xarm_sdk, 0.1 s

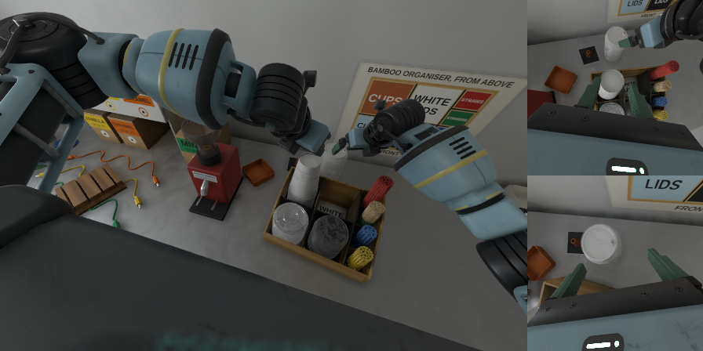R 662 -113 174, 48 16 -86, 33 -94 1, 110. L 498 26 291, 56 -28 -78, -44 -90 1, 49. Base. Head 17 49. Camera 123 23 593, 63 19 -75, 29 -96 0
right.set_servo_cartesian([661.6, -112.6, 174.3, 179.5, -30.3, 19.6])
right.set_gripper_position(848)
left.set_servo_cartesian([497.9, 25.6, 291.3, 179.6, -38.5, -26.0])
left.set_gripper_position(381)
base.move(0.0, 0.0, 0.0)
head.move(17.1, 48.7)

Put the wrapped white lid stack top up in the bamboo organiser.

right.set_servo_cartesian([665.7, -87.9, 167.9, 179.7, -29.6, 22.2])
left.set_servo_cartesian([491.3, 78.7, 303.3, 179.4, -37.6, -22.9])
head.move(17.0, 48.7)
